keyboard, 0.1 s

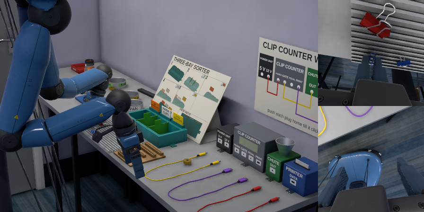R -75 713 1373, 19 98 7, 35 0 -94, 94. L -306 816 1997, -31 93 -20, 53 0 -85, 10. Base. Camera 851, 0 35 94, 100 0 0

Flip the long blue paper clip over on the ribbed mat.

L> d1 r4 l1 x1
